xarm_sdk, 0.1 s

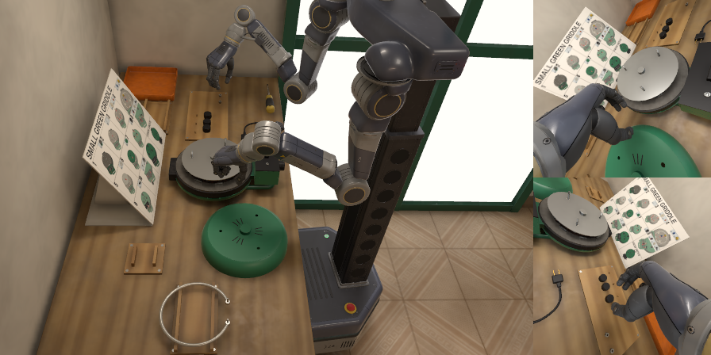R 386 -343 162, 0 0 -100, 81 59 0, 34, tips 15 22 124, 24 71 126, 6 71 125, -10 40 66, -22 39 59. L 407 116 149, 0 1 -100, -72 69 0, 40, tips 15 -19 125, 23 -74 126, 6 -74 125, -10 -40 66, -22 -39 59. Base. Camera 548 1085 1092, -18 -70 -69, -98 17 8
right.set_servo_cartesian([385.9, -343.0, 162.3, 179.9, 0.0, 126.3])
right.set_gripper_position(299)
right.move_thumb(15.2, 22.4, 124.1)
right.move_index(23.8, 71.3, 125.7)
right.move_middle(6.4, 71.0, 125.1)
right.move_ring(-10.3, 40.0, 65.9)
right.move_little(-21.6, 39.4, 59.2)
left.set_servo_cartesian([407.4, 115.7, 148.7, 179.8, 0.4, -133.9])
left.set_gripper_position(358)
left.move_thumb(14.7, -19.0, 124.5)
left.move_index(23.2, -74.5, 125.6)
left.move_middle(6.5, -74.4, 125.3)
left.move_ring(-9.8, -40.2, 65.9)
left.move_little(-21.6, -39.2, 59.5)
base.move(0.0, 0.0, 0.0)

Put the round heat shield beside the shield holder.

right.set_servo_cartesian([385.7, -342.9, 162.3, 179.9, 0.0, 126.3])
right.move_thumb(15.4, 22.4, 124.0)
right.move_middle(6.3, 70.8, 125.1)
right.move_ring(-10.3, 39.9, 65.9)
right.move_little(-21.5, 39.7, 59.2)
left.set_servo_cartesian([420.3, 57.1, 152.3, 180.0, -0.1, -129.9])
left.set_gripper_position(356)
left.move_thumb(14.6, -18.5, 124.5)
left.move_index(23.2, -74.3, 125.6)
left.move_middle(6.4, -74.5, 125.2)
left.move_ring(-9.8, -40.3, 66.1)
left.move_little(-21.3, -39.1, 58.8)
